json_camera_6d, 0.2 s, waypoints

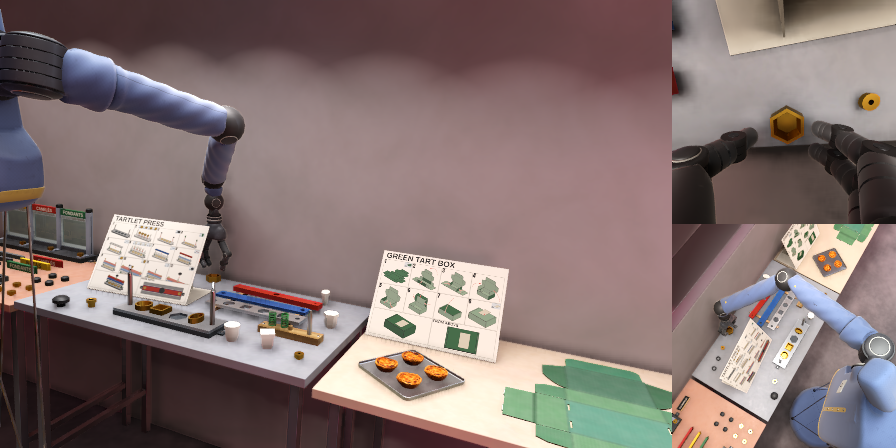R -505 166 2021, -5 98 22, -88 -15 46, 64, tips 0 -44 176, 15 42 178, -15 43 178. Base. Camera 1419, 7 -98 -17
{"arm": {"position": [-0.505, 0.166, 2.021], "rotation": [-0.481, 0.166, -0.861, -0.875, -0.146, 0.461], "gripper": 0.064, "thumb": [0.000, -0.044, 0.176], "index": [0.015, 0.042, 0.178], "middle": [-0.015, 0.043, 0.178]}, "base": [0.000, 0.000, 0.000]}

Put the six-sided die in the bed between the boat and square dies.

{"arm": {"position": [-0.507, 0.176, 2.023], "rotation": [-0.446, 0.170, -0.879, -0.893, -0.142, 0.426], "gripper": 0.065, "thumb": [0.000, -0.044, 0.176], "index": [0.015, 0.043, 0.178], "middle": [-0.015, 0.043, 0.178]}, "base": [0.000, 0.000, 0.000]}
